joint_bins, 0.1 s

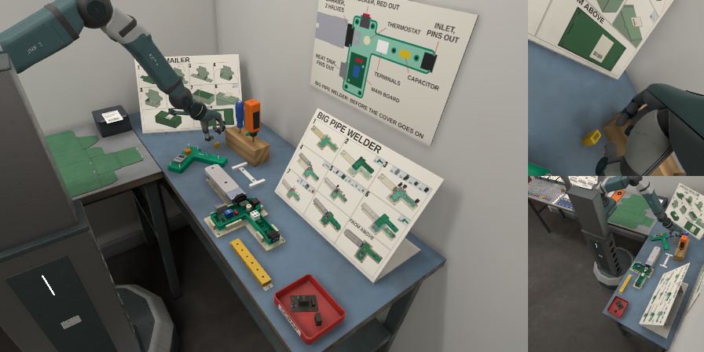R joints 82 59 92 -13 -18, 151 -633 850, -17 -12 -98, 38 -93 5, 16, tips 17 25 107, 17 68 108, 6 44 74. Torso joints 720. Base. Camera -879 -170 1520, 66 -44 -61, -54 -84 1

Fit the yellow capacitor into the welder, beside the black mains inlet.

128 133 124 127 128 44 128 128 128 128 128 128 128 128 128 128 128 128 128
